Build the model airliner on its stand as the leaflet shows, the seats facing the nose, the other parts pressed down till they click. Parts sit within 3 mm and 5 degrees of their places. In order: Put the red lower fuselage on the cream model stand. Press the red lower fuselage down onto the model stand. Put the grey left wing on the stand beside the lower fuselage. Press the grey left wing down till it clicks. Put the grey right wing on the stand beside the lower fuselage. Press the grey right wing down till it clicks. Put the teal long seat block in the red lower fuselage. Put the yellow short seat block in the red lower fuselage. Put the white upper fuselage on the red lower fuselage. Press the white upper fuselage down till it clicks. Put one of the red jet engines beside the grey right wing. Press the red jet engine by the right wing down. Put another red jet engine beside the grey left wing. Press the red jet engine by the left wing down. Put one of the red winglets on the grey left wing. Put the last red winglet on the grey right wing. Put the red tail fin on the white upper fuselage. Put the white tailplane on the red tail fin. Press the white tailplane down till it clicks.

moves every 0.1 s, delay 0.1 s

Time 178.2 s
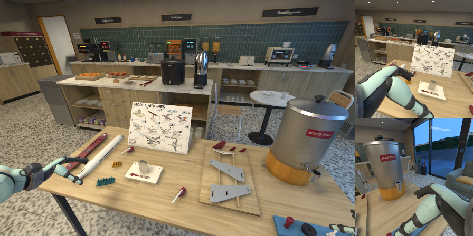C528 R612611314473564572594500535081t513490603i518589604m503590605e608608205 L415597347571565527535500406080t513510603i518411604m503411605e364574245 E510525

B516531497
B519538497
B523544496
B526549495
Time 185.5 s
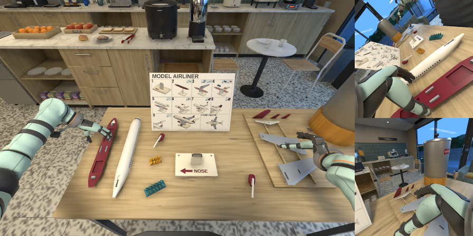C545 R597606335462565566586500550081t513490603i518589604m503590605e613604226 L410637357501600496401501486068t513501605i517420606m504421605e391588286 E500542

L500504499503507501500
L500501499502504500500
hold
hold
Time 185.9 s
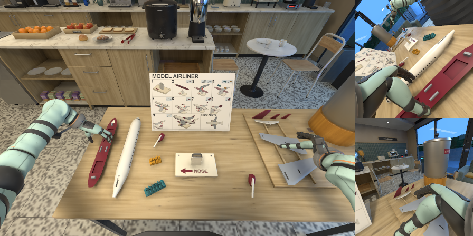C545 R597606335462565566586500550081t513490603i518589604m503590605e613604226 L410639357500600500400500495068t513501605i517420606m504421605e393588288 E500542

hold
hold
L500498498
L500497498
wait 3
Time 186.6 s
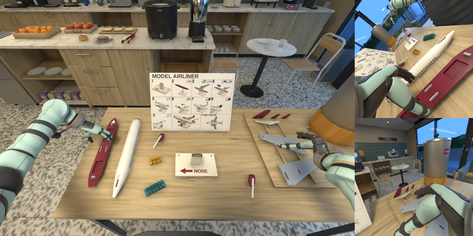C545 R597606335462565566586500550081t513490603i518589604m503590605e613604226 L410638357500600500400500495068t513501605i517420606m504421605e392588287 E500542

L500510498
L499520498
L499521499500500501500
L500518499
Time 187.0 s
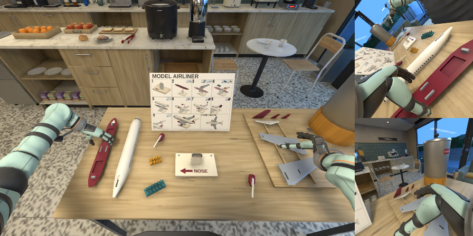C545 R597606335462565566586500550081t513490603i518589604m503590605e613604226 L410644357500600500400500495068t513501605i517420606m504421605e394590288 E500542

L500514499
L500510499
L500506499
L500503499
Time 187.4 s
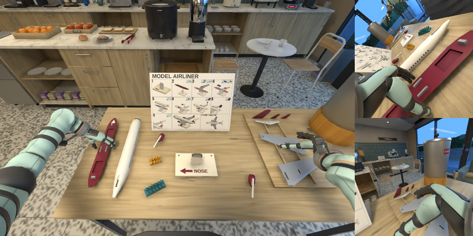C545 R597606335462565566586500550081t513490603i518589604m503590605e613604226 L410651357500600500400500495068t513501605i517420606m504421605e398592289 E500542

hold
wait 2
Lt500496500i500504500m500505500
hold
Li500504500m500505500
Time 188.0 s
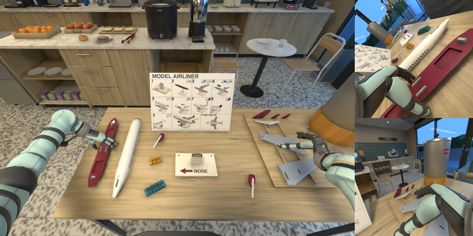C545 R597606335462565566586500550081t513490603i518589604m503590605e613604226 L410652357500600500400500495064t513499605i517422606m504423605e398592289 E500542

Lt500497500i500504500m500505500
Lt500496500i500504500m500505500
Li500504500m500505500
Lt500497500i500504500m500505500
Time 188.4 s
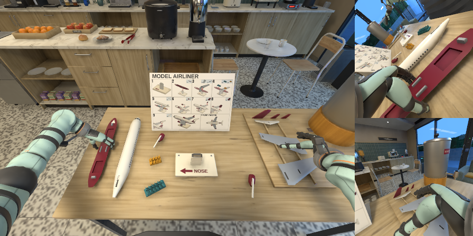C545 R597606335462565566586500550081t513490603i518589604m503590605e613604226 L410652357500600500400500495054t513495605i517427606m504429605e398592289 E500542

Lt500497500i500504500m500505500
Lt500497500i500504500m499500500
Lt500496500i500504500m500499500
Li500505500
Lt500500499i500501500m500501500
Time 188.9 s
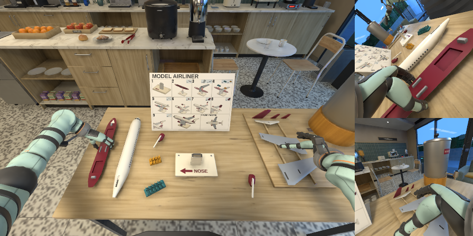C545 R597606335462565566586500550081t513490603i518589604m503590605e613604226 L410652357500600500400500495047t513491604i517433606m503432605e398592289 E500542

Lt500494499i500504499m500503499
Lt501487499i500508499m500505499
Lt501484499i500510499m500506499
Lt501485498
L500497499t501483498i500512498m500507499
L500495499
L500493499m500507499
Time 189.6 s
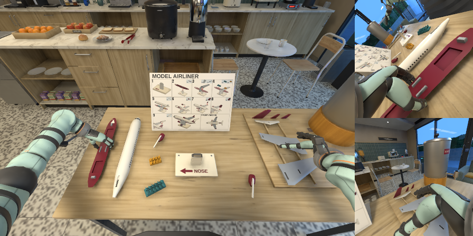C545 R597606335462565566586500550081t513490603i518589604m503590605e613604226 L410651357500600500400500495042t513489605i518434605m503434605e398592289 E500542

L500491499
L500487499
L500482499
L501479498
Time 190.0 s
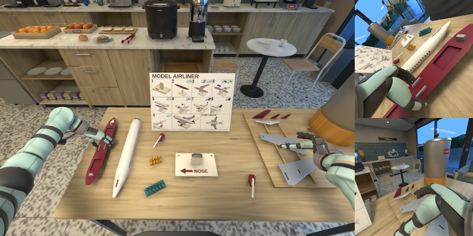C545 R597606335462565566586500550081t513490603i518589604m503590605e613604226 L410648357499600500400499495042t513489605i518435605m503434605e396591288 E500542

L501476498
L500477499
L500481500
L500486499
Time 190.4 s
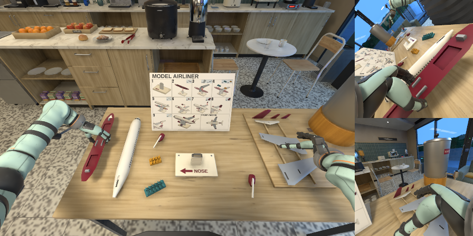C545 R597606335462565566586500550081t513490603i518589604m503590605e613604226 L410639357499600500400499495042t513489605i518435605m503434605e393589287 E500542

L500493499
hold
hold
hold
R495495499500495500500t500505501i500495501m500495500 L508493497501495500500
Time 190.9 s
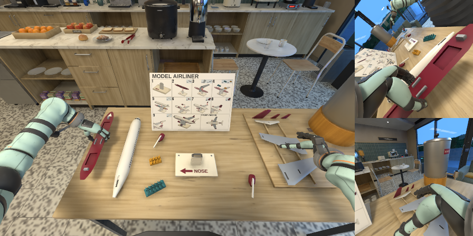C545 R597606335462565566586500550081t513490603i518589604m503590605e613604226 L410637357500600500400500495042t513489605i518435605m503434605e392588287 E500542

R489493500500490500500 L517488495501490500500
R483493501500487500500i500495501m500495500 L526486493501486500500
R478494502500484500500t500506500i500495500m500495500 L534486492500484500500
R473495503500482500500t500506500i500495500m500495500 L540486491500483500500
